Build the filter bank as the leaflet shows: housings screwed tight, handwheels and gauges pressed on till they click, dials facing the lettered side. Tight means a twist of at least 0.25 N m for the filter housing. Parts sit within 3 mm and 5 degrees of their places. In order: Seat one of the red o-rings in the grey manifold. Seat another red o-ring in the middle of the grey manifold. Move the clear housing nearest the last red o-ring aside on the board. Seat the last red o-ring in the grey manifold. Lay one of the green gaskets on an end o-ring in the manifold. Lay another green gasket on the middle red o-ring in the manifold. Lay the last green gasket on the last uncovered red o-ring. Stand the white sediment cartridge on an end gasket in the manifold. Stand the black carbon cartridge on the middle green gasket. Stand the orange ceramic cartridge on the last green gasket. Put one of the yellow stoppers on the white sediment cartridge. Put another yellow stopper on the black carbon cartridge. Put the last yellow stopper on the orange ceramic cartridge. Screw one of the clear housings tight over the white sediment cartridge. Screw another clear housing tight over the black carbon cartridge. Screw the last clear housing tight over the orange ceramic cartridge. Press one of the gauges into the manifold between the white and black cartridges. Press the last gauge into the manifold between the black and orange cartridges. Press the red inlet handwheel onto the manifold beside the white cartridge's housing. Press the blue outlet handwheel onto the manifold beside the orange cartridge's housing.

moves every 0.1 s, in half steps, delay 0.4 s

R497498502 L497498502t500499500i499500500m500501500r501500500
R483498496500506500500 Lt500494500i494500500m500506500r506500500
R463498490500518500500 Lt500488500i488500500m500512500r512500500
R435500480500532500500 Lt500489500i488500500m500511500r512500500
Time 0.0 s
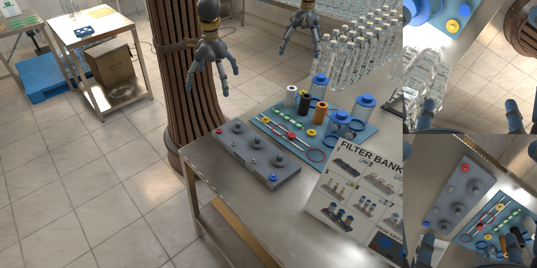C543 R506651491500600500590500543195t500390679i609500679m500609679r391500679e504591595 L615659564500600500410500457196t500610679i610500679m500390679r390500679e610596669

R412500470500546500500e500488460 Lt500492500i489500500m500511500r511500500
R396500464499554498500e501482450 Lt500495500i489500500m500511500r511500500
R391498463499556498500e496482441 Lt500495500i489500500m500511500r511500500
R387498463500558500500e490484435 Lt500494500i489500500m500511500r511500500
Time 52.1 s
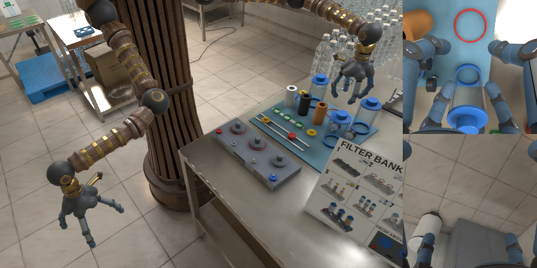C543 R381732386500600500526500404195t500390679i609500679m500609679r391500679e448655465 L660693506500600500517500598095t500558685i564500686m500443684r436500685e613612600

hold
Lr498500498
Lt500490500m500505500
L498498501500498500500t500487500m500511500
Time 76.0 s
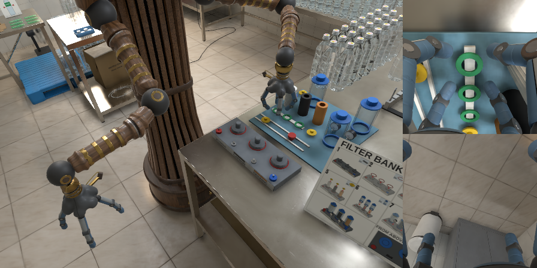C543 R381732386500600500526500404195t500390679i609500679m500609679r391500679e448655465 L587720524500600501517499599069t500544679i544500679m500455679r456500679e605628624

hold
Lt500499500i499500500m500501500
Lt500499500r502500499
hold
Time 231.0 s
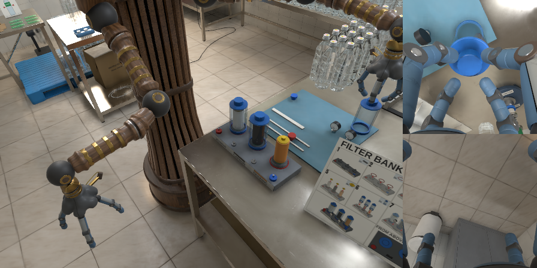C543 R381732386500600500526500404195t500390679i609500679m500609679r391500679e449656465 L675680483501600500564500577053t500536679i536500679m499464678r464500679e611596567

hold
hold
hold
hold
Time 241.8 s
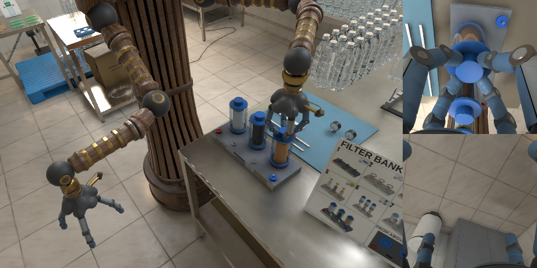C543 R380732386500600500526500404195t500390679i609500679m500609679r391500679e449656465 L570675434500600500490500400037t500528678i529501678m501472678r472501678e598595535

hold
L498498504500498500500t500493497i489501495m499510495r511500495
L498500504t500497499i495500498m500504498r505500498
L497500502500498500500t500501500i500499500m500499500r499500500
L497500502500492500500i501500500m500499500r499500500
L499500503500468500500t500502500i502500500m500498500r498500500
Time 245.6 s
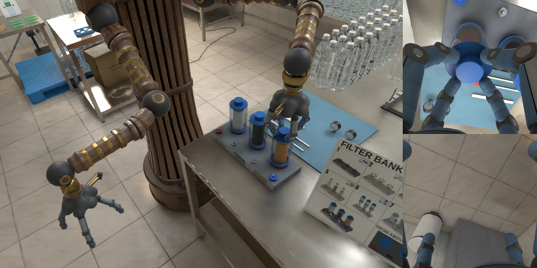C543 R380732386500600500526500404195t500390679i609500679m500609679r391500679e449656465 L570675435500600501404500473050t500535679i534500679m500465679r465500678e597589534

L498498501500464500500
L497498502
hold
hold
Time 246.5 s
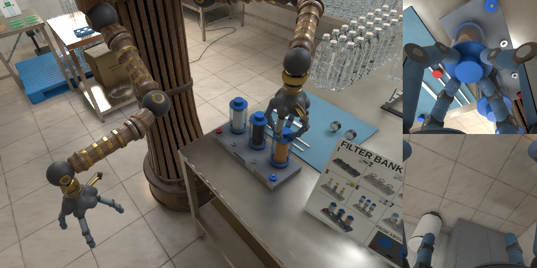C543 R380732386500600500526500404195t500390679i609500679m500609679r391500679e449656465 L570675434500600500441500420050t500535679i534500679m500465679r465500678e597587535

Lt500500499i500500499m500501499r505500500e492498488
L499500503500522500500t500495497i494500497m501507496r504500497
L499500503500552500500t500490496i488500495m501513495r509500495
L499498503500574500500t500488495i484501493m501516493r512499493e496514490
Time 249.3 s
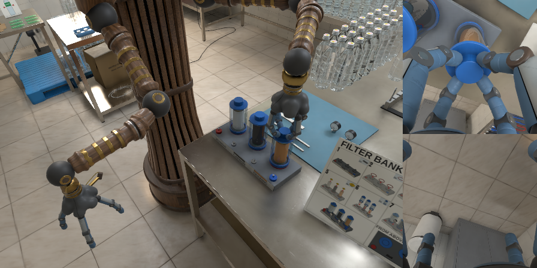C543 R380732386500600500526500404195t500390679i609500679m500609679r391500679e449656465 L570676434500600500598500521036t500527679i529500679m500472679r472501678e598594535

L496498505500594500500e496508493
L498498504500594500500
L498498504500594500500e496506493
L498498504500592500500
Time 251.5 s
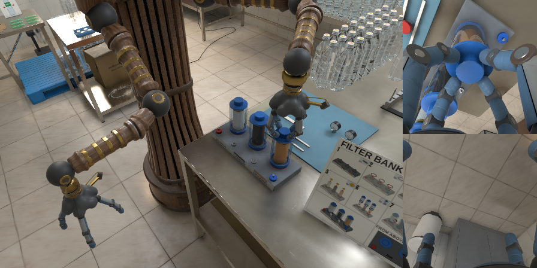C543 R380732386500600500526500404195t500390679i609500679m500609679r391500679e449656465 L570676435500600500545500411049t500534680i534501679m500466679r467500679e598596536

L497498502500408500500i500499500e494498490
L498498501500406500500
L498498501500406500500e494502490
L499498503500408500500
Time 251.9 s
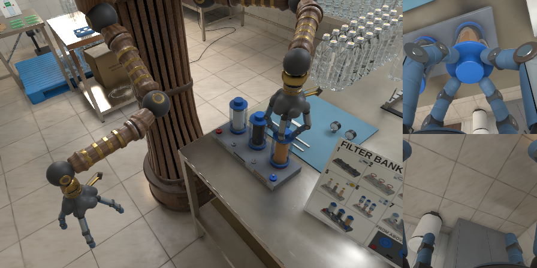C543 R380732386500600500526500404195t500390679i609500679m500609679r391500679e449656465 L570676434500600500593500463050t500535679i535501679m500465679r466500679e598595535

L499498503500408500500e495502492
L497498502500406500500
L497498502500406500500e494500490
L498498501500408500500
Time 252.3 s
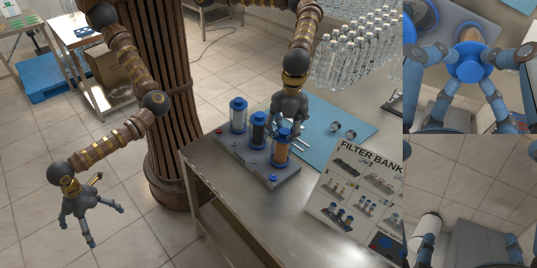C543 R380732386500600500526500404195t500390679i609500679m500609679r391500679e449656465 L570676434500600500594500533050t500535679i535500679m500465679r466500679e598594535

L499496503500408500500e495500492
L499498503500406500500e495498492
L498498501500406500500
L498498501500408500500e494500490
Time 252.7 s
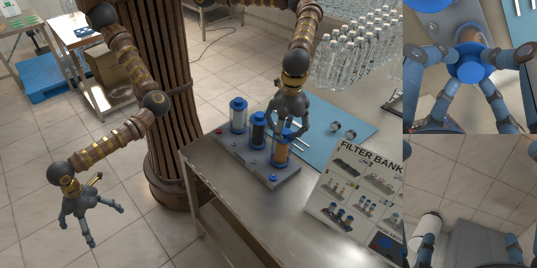C543 R380732386500600500526500404195t500390679i609500679m500609679r391500679e449656465 L570676435500600500549500587050t500535679i535500679m500465679r466500679e598593535

L499498503500408500500
L499498503499406498500e495498492
L498500504499406498500e495498492
L497496502498408501500e496498493
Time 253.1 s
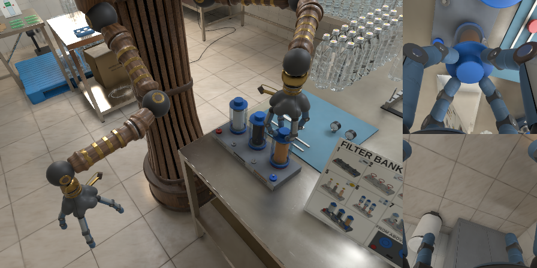C543 R380732386500600500526500404195t500390679i609500679m500609679r391500679e449656465 L570676434500600501479499598050t500535679i535500679m500465679r466500679e598592535

L498496501498408501500
L499498503500406500500e494496490
L499498503500406500500
L499498503500408500500e495498492
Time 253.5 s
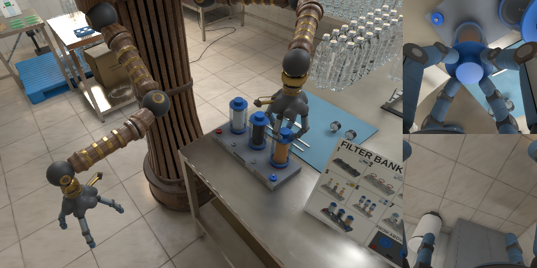C543 R380732386500600500526500404195t500390679i609500679m500609679r391500679e449656465 L570676435501600501420500560050t500535679i535500679m500465679r466500679e597591534

L498500504500408500500
L498498501499410498500e494498490
L498498501500418500500
L498496501498434501500e496498493
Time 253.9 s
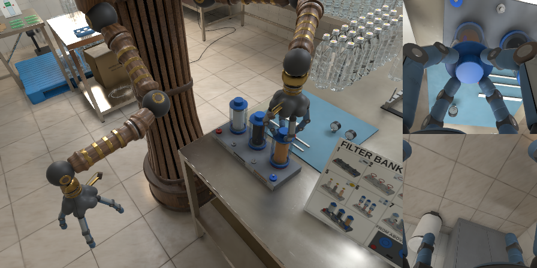C543 R380732386500600500526500404195t500390679i609500679m500609679r391500679e449656465 L570676434500600501400500492050t500535679i535500679m500465679r466500679e597589534

L499498503500464500500
hold
hold
hold
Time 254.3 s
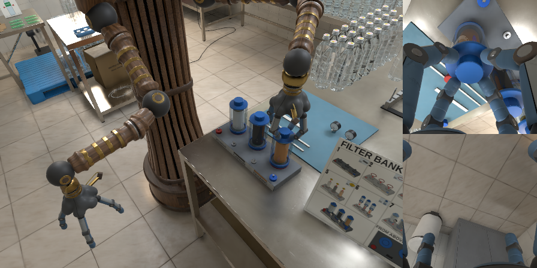C543 R380732386500600500526500404195t500390679i609500679m500609679r391500679e449656465 L570676434500600501428500431050t500535679i535500679m500465679r466500679e597588534

hold
L498498504
hold
L497498502
hold
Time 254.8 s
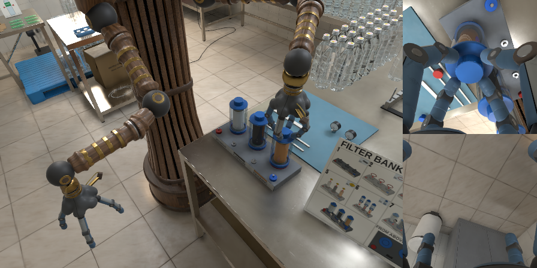C543 R380732386500600500526500404195t500390679i609500679m500609679r391500679e449656465 L570676434500600501440500420050t500535679i535500679m500465679r466500679e597587534

hold
hold
Lt500497500i497500500m500503500r503500500
Lt500491500i491500500m500509500r509500500
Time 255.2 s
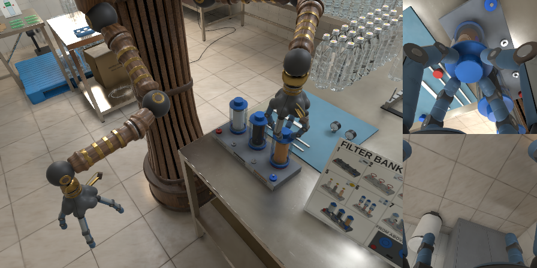C543 R380732386500600500526500404195t500390679i609500679m500609679r391500679e449656465 L570676435500600501440500420050t500535679i535500679m500465679r466500679e597587534

Lr508500500
L499498503499506498500t500497499i495500498m500505498r505500498
L498498504500532500500t500496497i491500495m500508495r507500496
L498498504500560500500t500495496i490501494m500509495r508499495e497508495
L498496501498578501500t500494497
L497496502500588500500t500494497i489501495m501509496r508499496e497512495
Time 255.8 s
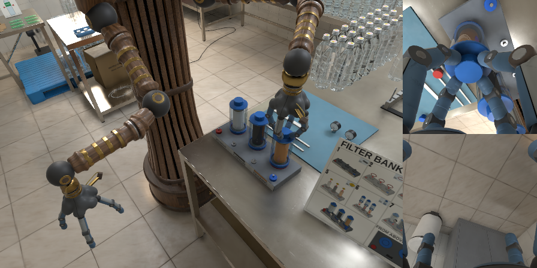C543 R380732386500600500526500404195t500390679i609500679m500609679r391500679e449656465 L570676435500600501440500420039t500529679i530500680m500470679r472500679e597587534

L497496502500592500500t500493497i488501495m501511495r510499496
L497496502500594500500t500492496i487501494m501512494r511499495e496508493
L497496502500594500500
L497496502500594500500
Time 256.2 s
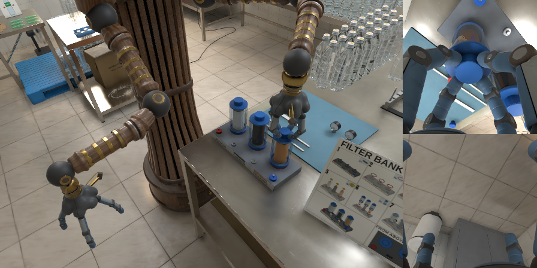C543 R380732386500600500526500404195t500390679i609500679m500609679r391500679e449656465 L570676435500600500413500450038t500528678i529499678m499471678r473501677e597589535

L497494502500594500500t500493497m502512495e496508493
L496494500500594500500
L496494500500592500500e496508493
L496496500500592500500
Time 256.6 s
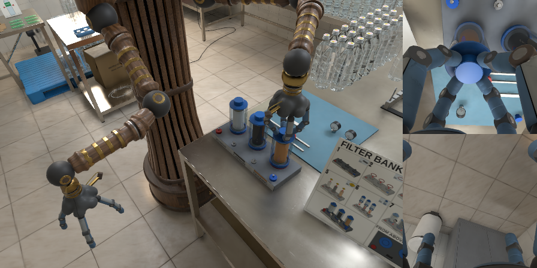C543 R380732386500600500526500404195t500390679i609500679m500609679r391500679e449656465 L570676435500600500402500520037t500528677i529499678m500471678r473500677e597590535

L494496502500594500500e496508493
L494496502500594500500
L494496502500594500500e496508493
L495496503501594502500
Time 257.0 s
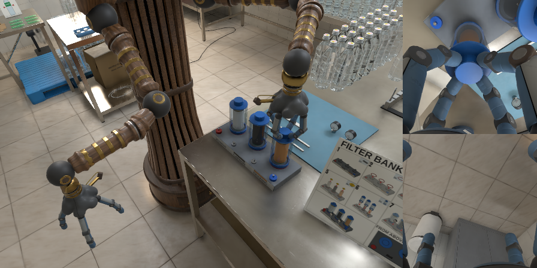C543 R381732386500600500526500404195t500390679i609500679m500609679r391500679e449656465 L570676435500600500439500579037t500528678i529499678m500471678r473500677e598591535

L495496503500594500500e496508493
L495496503500592500500
L495496503500592500500e496506493
L495496503500594500500
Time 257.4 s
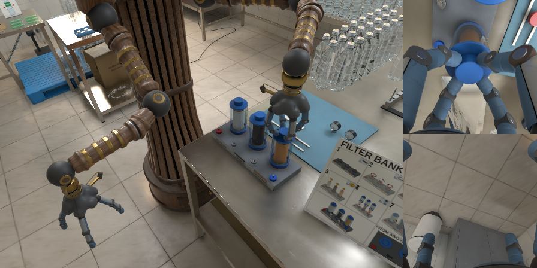C543 R381732386500600500526500404195t500390679i609500679m500609679r391500679e449656465 L570676435501600500507500600037t500528678i529499678m500471678r473500678e598592535

L493496504500594500500i488502494m503512494e495506492
Re496498498 L495496503500594500500e494506490
L495496503500594500500
L496496505500592500500e496506493
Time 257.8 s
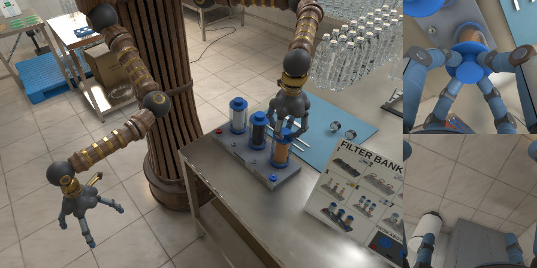C543 R380732386500600500526500404195t500390679i609500679m500609679r391500679e449657465 L570676434500600500571500571037t500528678i529500678m499472678r473501678e598593535

L496496505500592500500
L496496505502594499500t500492496m503511495e495508492
L496496505500594500500
L498496504500594500500e496508493
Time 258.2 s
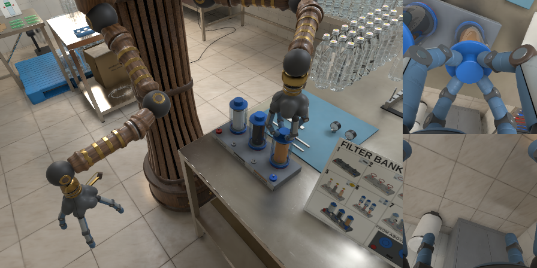C543 R380732386500600500526500404195t500390679i609500679m500609679r391500679e449657465 L570676434500600499600500497037t500529678i529501678m500472677r473501678e598594536

L498496504500594500500
L498496504500592500500e494500490
L498494504500590500500
L498494504500582500500i487499494m501510495r509499496
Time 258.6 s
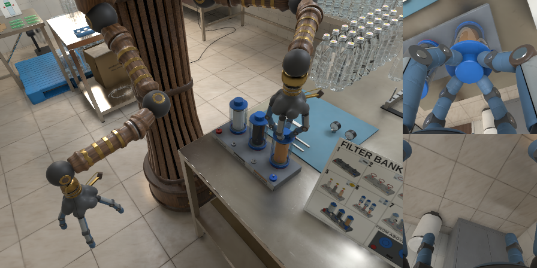C543 R380732386500600500526500404195t500390679i609500679m500609679r391500679e449656465 L570676434500600499579500439037t500529678i530501678m501472677r473501677e598595536

L499496503500566500500e495502492
L499496503500536500500
hold
hold
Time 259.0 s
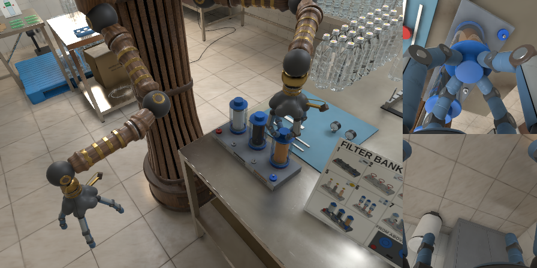C543 R380732386500600500526500404195t500390679i609500679m500609679r391500679e449657465 L569676434500600500520500402037t500529678i530501678m501472678r473500677e598596535

hold
hold
hold
L498494504
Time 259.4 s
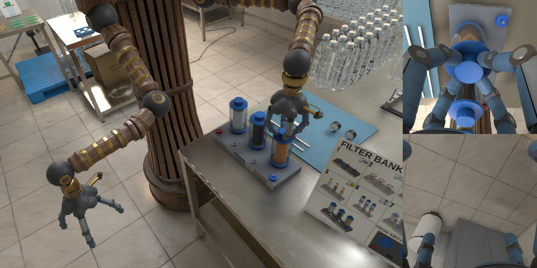C543 R380732386500600500526500404195t500390679i609500679m500609679r391500679e449656465 L570676435499600500489500401037t500529678i530501678m501472678r473500677e598596535

L498492504
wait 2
Lt500494497i491500496m501507497r506500497
Lt500499499i498500499m500502499r501500499
Lt500501500i501500500m500499500r499500500
L499494503499494498500t500501500i501500500m500498500r499500500
L498496501500470500500t500501500i502500500m500498500r498500500
L498498501500442500500t500502500m500498500r498500500
